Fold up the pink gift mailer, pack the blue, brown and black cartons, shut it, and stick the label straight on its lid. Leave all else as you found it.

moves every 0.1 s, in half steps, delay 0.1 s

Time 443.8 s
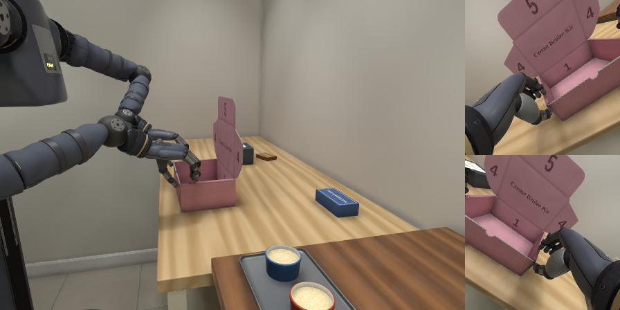C514 R467564440530593520587465535034t515522625i521572626m504571625r488572622l472574609e388539355 L452566499538592498408537486033t515478624i521429625m504429625r488429622l473426609e404495569

R502522501
R502520501
R502522501
R504524501i500499500
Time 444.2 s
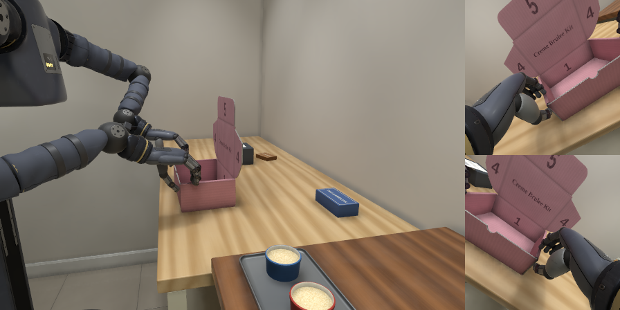C514 R467566440531593521586463535035t515522625i521573625m504571625r488572622l472574609e386539355 L451566499538592498408537486034t515477624i521428625m504429625r488429622l473426609e404495569

hold
R504522499
Ri500498501 Li500509499
R504516499t500497500i500501501m500503500r500503500l500503500 L500514500t500503500i500506499m500497500r500497500l500497500
R503482497496498507500 L499480502500502506500i500505499e502478507
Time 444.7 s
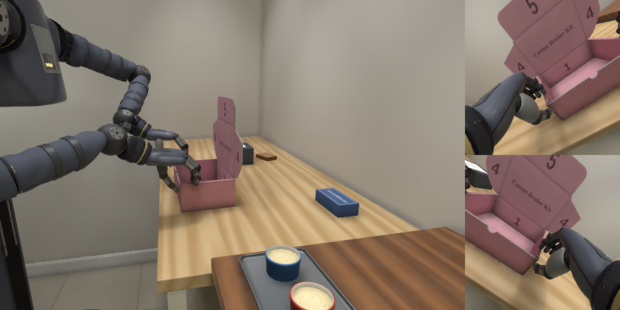C514 R467566440532592521586462535035t515522625i521572625m504572625r488572622l472574609e386539355 L451566499538592498408537486034t515478624i521427626m504429625r488428622l473426609e404495569

R503440492496494507500 L496440505501506509500i500505499e495452520
R501426485492484506500i500501500 L494428513503514510500i500498500e481430538
R490444473489472509500 L482446523506526513500i500495501e450438548
R485466470486466510500 L477466530506532513500i500494500e430450550
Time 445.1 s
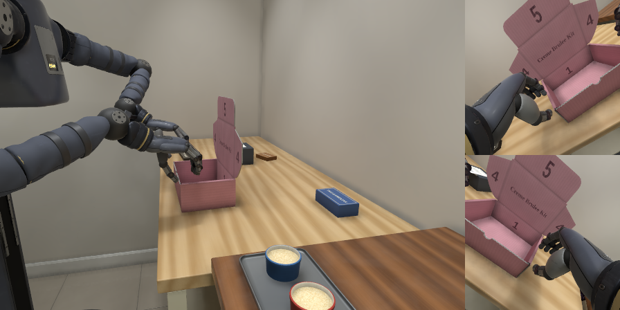C514 R467556437526595519584468544039t515520625i521574626m504574625r488575622l472577609e396531346 L450556502532595497405532494037t515480624i521431625m504426625r488426622l473423610e399484576

R488478468486466510500 L479478531506532513500i500496500e422462549
R489484469486466510500 L483486532506532513500i500498500e426468538
R491486470486466510500 L483488532506532513500e428470532
R489486469488466511500 L483488530506534513500e434468526
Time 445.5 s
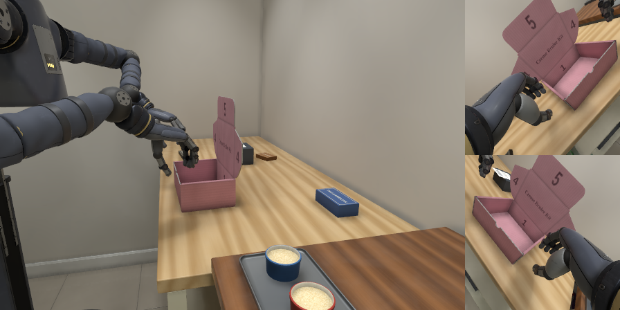C514 R464551430515598514572479566040t515520625i521574626m504574625r488575622l472577609e406515334 L445551508522597495404523518039t515480624i521426625m504426625r488426622l473423609e383476585

R488486468488468511500 L481488530506534513500e440468522
R488486468487468508500 L481488531506532513500e449472514
R489486471487466508500 L481488531506532513500e456472512
R491486471486466510500e510470489 L481488530506532513500e466468507
